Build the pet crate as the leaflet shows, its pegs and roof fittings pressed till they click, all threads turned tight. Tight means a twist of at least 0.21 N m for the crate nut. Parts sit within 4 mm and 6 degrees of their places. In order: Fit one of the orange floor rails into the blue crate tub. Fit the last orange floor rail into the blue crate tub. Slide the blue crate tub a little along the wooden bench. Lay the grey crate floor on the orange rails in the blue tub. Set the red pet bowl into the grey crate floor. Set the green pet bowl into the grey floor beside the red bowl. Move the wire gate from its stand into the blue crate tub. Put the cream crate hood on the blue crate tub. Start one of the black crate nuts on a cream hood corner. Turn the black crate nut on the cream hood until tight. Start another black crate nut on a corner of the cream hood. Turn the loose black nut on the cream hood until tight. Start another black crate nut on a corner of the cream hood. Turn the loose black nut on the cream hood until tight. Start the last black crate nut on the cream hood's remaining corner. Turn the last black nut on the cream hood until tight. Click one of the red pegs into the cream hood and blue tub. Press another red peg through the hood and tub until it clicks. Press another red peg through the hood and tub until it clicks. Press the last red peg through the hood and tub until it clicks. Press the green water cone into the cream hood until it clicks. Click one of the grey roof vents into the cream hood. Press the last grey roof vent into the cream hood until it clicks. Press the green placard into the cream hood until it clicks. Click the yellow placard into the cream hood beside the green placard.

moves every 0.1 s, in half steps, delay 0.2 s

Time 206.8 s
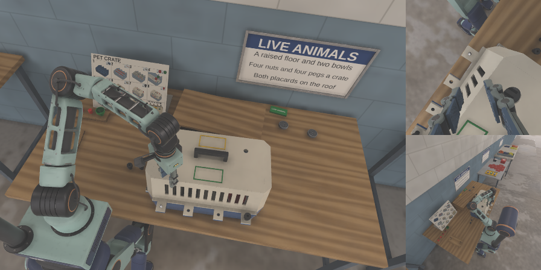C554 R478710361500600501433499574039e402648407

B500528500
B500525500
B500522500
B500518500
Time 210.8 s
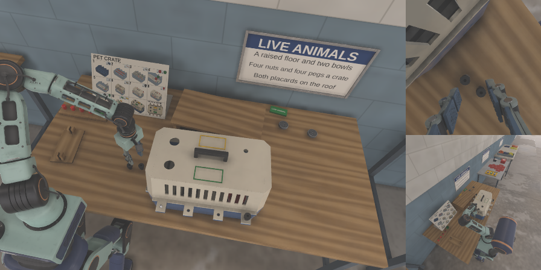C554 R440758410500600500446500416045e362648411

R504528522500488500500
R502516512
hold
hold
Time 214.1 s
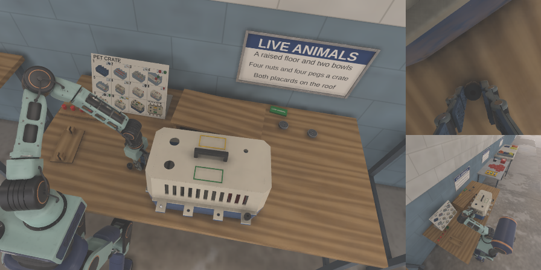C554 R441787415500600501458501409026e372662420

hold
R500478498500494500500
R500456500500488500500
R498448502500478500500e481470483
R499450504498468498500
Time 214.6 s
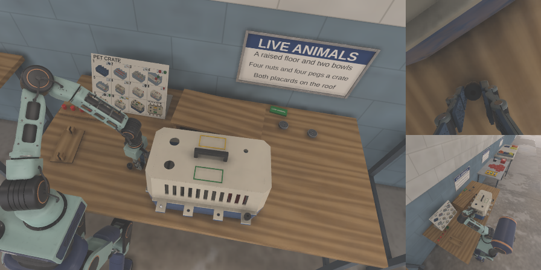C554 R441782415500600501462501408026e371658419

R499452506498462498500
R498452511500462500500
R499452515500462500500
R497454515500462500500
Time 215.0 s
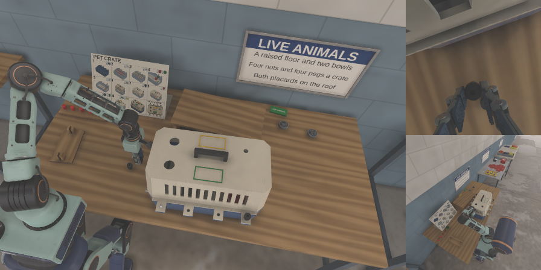C554 R441771416501600501488501401026e367651414

R497456517498464500500
R497454519498464500500e488480482
R496456523500462500500e488480482
R496458523500462500500e494480479
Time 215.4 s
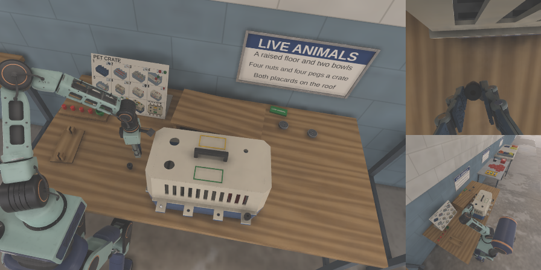C554 R440760420501600500516500401026e365645409

R499456525500462500500e496480480
R499458525500462500500
R499460527500464500500
R501460528500464500500
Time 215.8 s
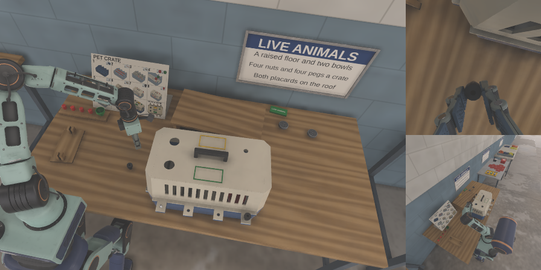C554 R439751426501600500545500411026e364640404

R503460528500462500500
R505460528500462500500
R509460525498464500500
R511460526500464500500e513494493
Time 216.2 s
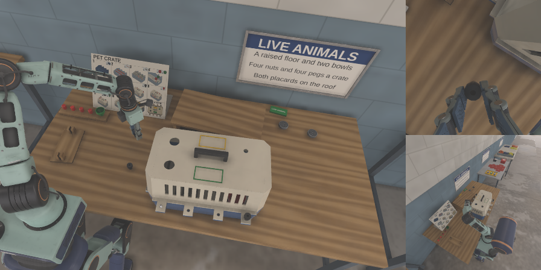C554 R440742432501600501569500427026e365637400

R515462526500464500500e515496495
R519464525500462500500e520496498
R525466524500462500500
R529468523500464500500
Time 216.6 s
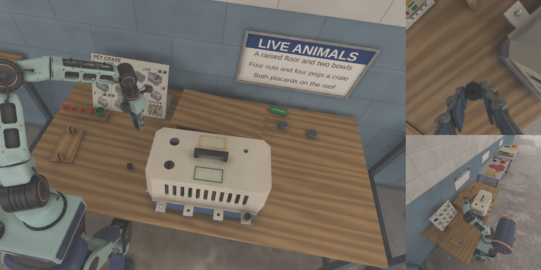C554 R443733438501600500586499450026e368635399

R536474520500464500500
R542478516500462500500
R545486514500462500500
R545492512500464500500
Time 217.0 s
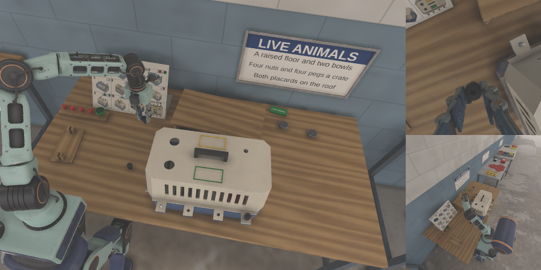C554 R451727442501600500597499477026e376636400

R548500507500464500500
R549504503500462500500
R549510499502462500500e538518509
R547514499502464500500
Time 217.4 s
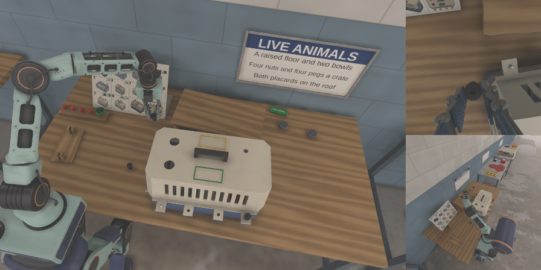C554 R462727444500600500600500506026e386639402

R546516497500462498500
R546520493500462498500
R543520492500464500500
R543520492500464500500
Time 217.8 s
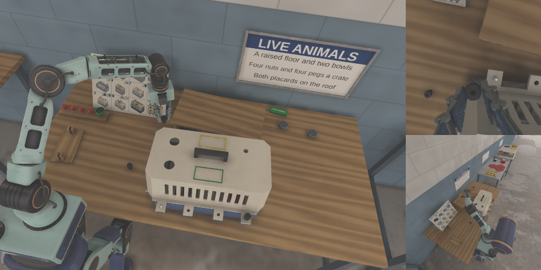C554 R472730443500600500594500534026e395643403

R541522492500464500500
R537522493502466498500
R529516494502474498500
R519510494500482500500
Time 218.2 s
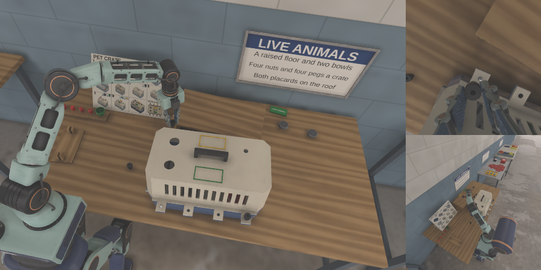C554 R481735441501600500581499558026e403647403

R509504496
R504502499
hold
hold
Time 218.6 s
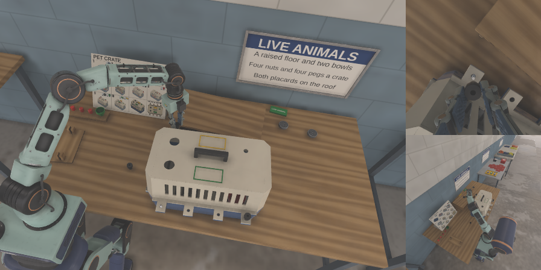C554 R484736441501600500576499565026e406648402

R500522500
R500542502500498500500
R500546502500498502500e505520515
R498538502e505518513
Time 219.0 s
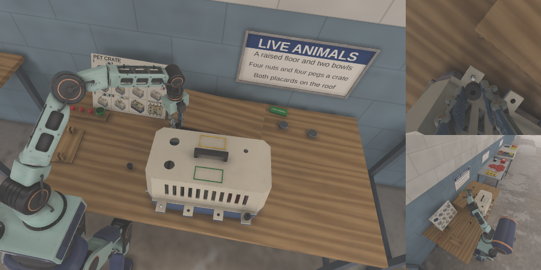C554 R484741441500600500576500565026e407649403

R498532502500500500500
R500524500
R500514500
hold
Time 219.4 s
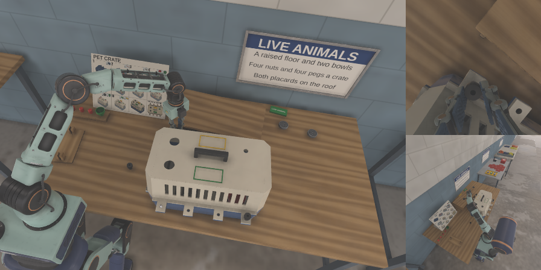C554 R484748441500600500576500565026e407652406

hold
R498502502500544500500
R498502502500588500500
R498502502500604500500e486518521
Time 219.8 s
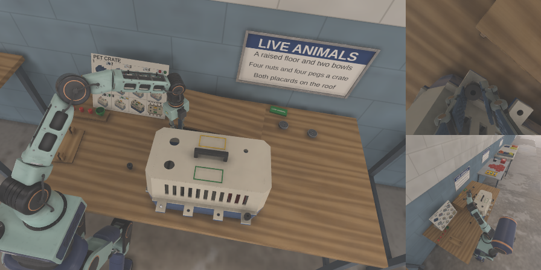C554 R484749441500600500584500555026e407653406

R498502502500606498500
R498502502500606498500
R500502502500606498500e487520519
R500502502500604498500
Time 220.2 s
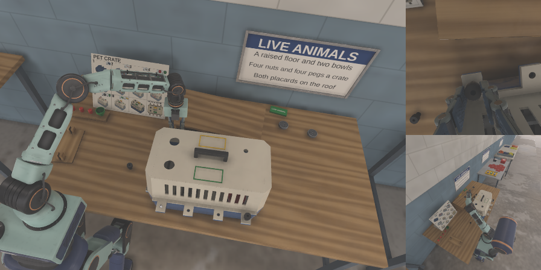C554 R484749441499600500598501478026e405656410

R500502502500604498500
R500502502500606498500e486524521
R500502502500606498500
R500502502498606498500
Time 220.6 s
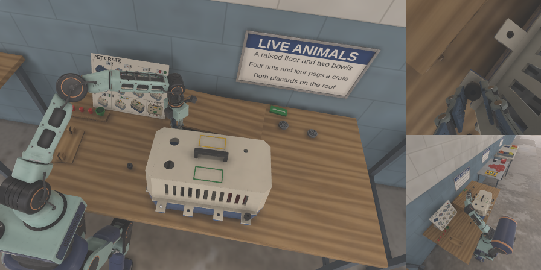C554 R483749441499600500552501415026e402661414

R500504502498604498500
R500504500498604498500e489526518
R500504500498604498500
R500504500498606498500
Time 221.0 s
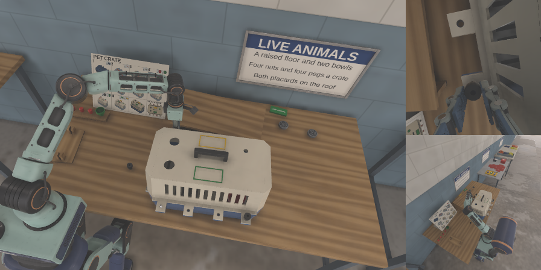C554 R483749441499600501475501403026e400665417

R500504500498606500500e494526513
R500504498498606500500
R500504498498606500500
R500504498498606500500e496522511
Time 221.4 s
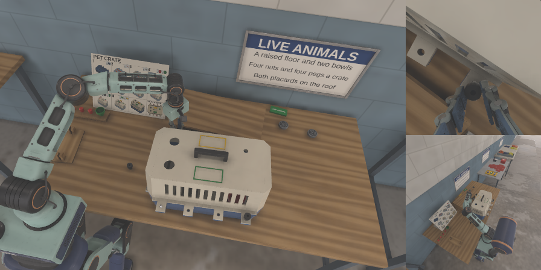C554 R484749441500600501413500450026e399669420

R498504498498606500500
R498504498498606500500e498524511
R498504498498606500500
R498504498498606500500
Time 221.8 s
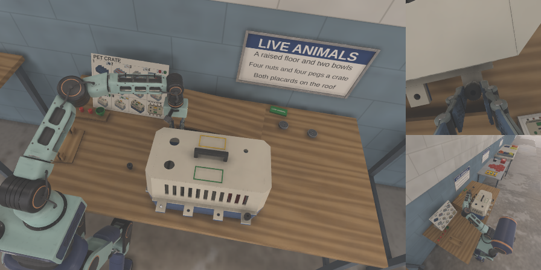C554 R484749441500600501404500528026e398673422

R496504499498598500500e500518508
R496504499498560502500
R496504499498522502500
hold
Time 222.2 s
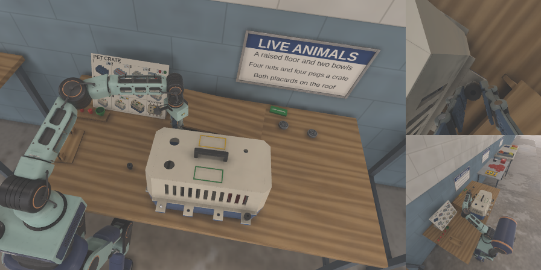C554 R484749441500600501441500581026e398676423

hold
R496504499498454502510e500500500
R496504499498408502500
R496504499498390502500
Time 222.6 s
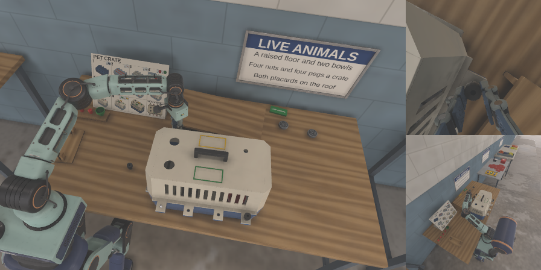C554 R484749441500600501432500574026e398676423

R500498500500390500500e503484493
R502498500500392500500
R500500500500392502500
R500498500500392502500e506482491
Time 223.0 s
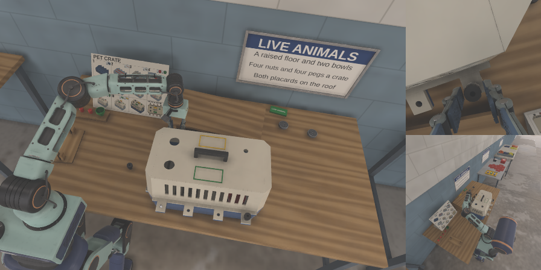C554 R483749441500600500400500499036e398672421

R500498498500392500500
R500500500500390500500
R502500500500392500500e506482491
R502500500500394502500
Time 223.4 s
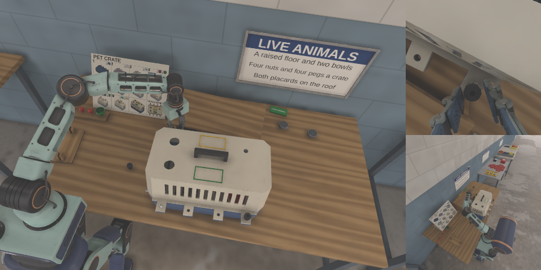C554 R483749441500600500433500425036e399668419

R500500500500392502500e508482488
R500498500500392500500
R500500500500392500500
R500500500500390502500e510482486
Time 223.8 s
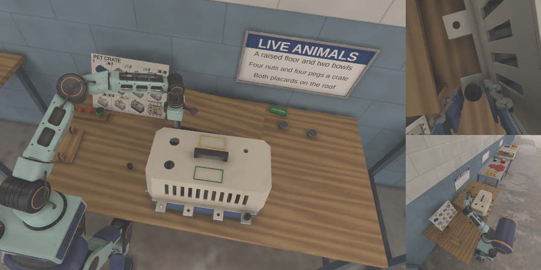C554 R484749441500600500509500400036e401664416

R500500500500392502500
R498500502500392500500
R500498500500392500500e509482484
R502498498500392500500
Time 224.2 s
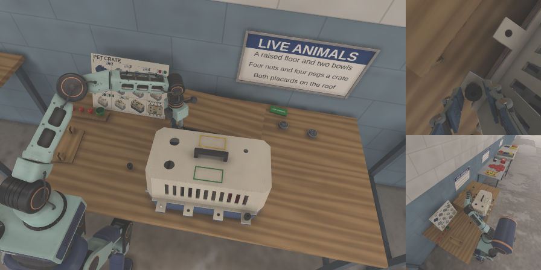C554 R483749441500600500580500440036e403659413

R502500500500392500500
R500500500500392502500e513484483
R500500500500392502500
R500500500500390500500
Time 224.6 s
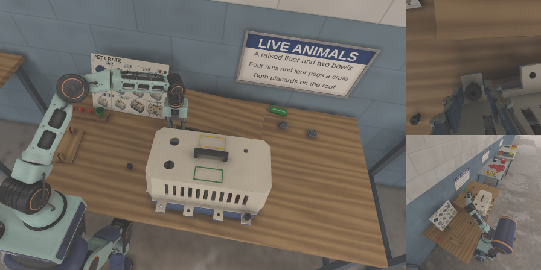C554 R484749441500600500598500517036e406655409

R500500500500392500500e511486482
R500500500500392500500
R500500500500402500481
R502498500500444500500
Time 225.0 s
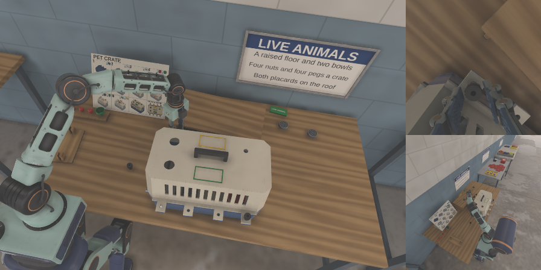C554 R483749441500600500553500585036e409652404

R500500500500498500500
R498502500500550500500e490510514
R498502500500590500500
R498502500500606500500
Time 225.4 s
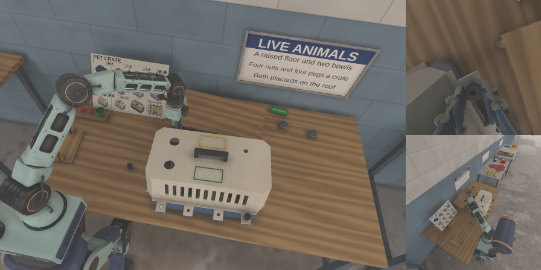C554 R484749441500600500546500589026e409651404

R498502500500606500500e486516523
R498502502500608500500
R498502502500608500500
R498502502500606498500e486522521
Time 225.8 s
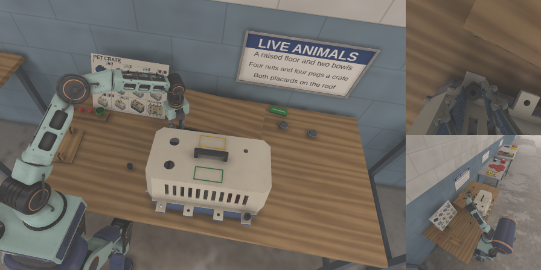C554 R484749441500600500596501527026e406654408

R500502502500606498500
R500502502500608498500
R500502502500606498500e486522521
R500502502500606498500
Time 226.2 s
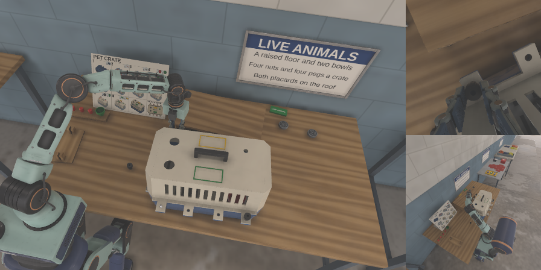C554 R483749441499600500586501448026e404658412

R500502502498608498500
R500502502498608498500
R500502500498608498500e487524519
R500502500498606498500
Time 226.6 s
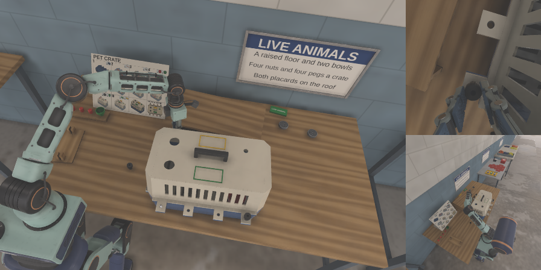C554 R483749441499600500521501402026e402663415

R500502500498606498500
R500502500498608498500e493526516
R500502500498608498500
R500502498498608498500
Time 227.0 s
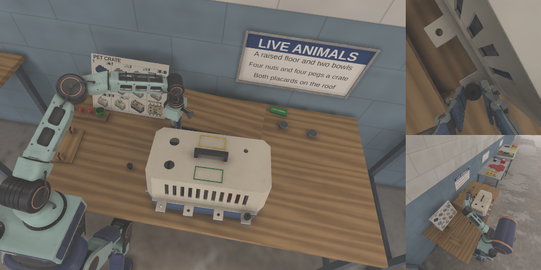C554 R484749441500600501443500418026e400667418

R500502498498608500500e496524511
R500502498498608500500
R498502498498608500500
R498504498498606500500e494522509
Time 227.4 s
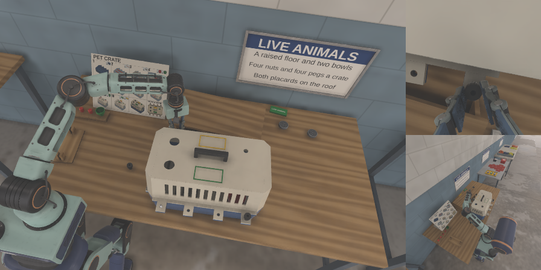C554 R484749441500600501401500486026e399672421

R498504498498608500500
R498504498498606500500e498522509
R498504498498600500500
R496504499498562500500
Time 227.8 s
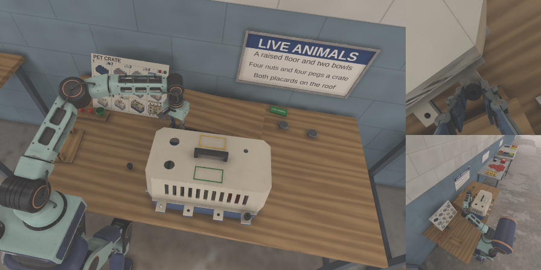C554 R484749441500600501422500563026e398676422

R496504499498522500500
hold
hold
R496504499498452500510e500498500
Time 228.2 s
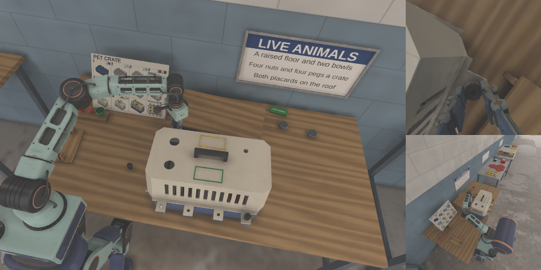C554 R484749441500600501443499582026e398677423

R496502499498406500500
R498500500498392500500e501486496
R500498500500392502500
R502500500500392502500e502484491
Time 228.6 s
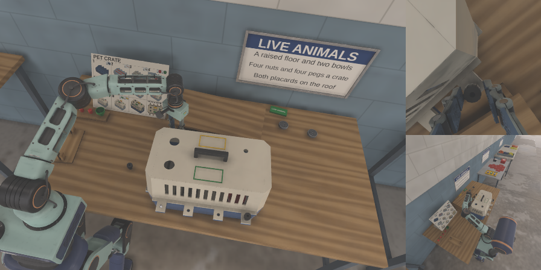C554 R483749441500600500408500540036e398675422

R502500498500392500500
R500500500500392500500
R500500500500392502500e504482491
R502500500500390502500
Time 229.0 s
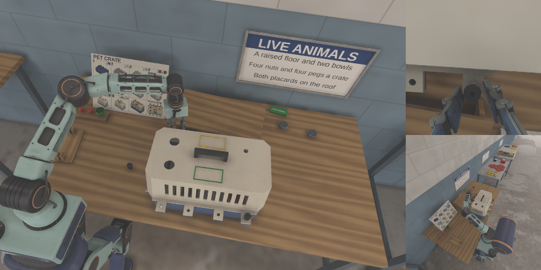C554 R483749441500600500409500460036e399670420

R502500500500390500500e504482489
R500498500500394500500
R500498500500392502500e506482489
R500500500500390502500
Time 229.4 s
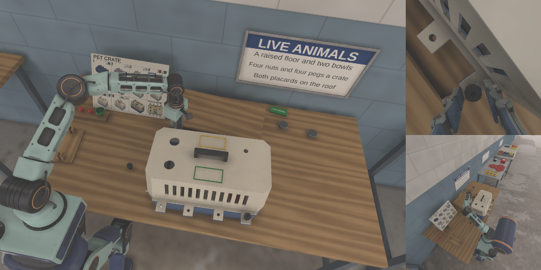C554 R484749441500600500468500405036e400666418

R500502500500390500500
R500500500500392500500e508480486
R500498500500394502500
R500500500500392502500e509482484
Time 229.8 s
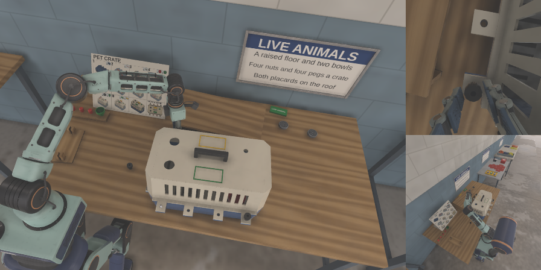C554 R484749441500600500549500413036e402662415

R500500500500392500500
R500500500500394500500
R502498500500392502500e511482482
R500498500500392502500
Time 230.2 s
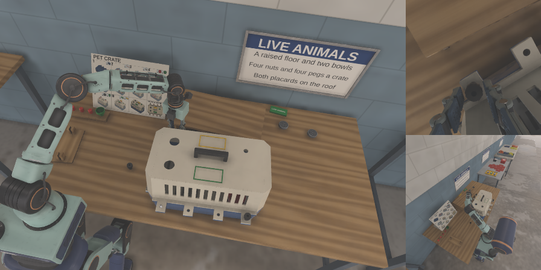C554 R483750441500600500597500477036e404657411

R500500500500392500500
R500500500500392500500e511484484
R500500500500392500500
R500500502500392502500
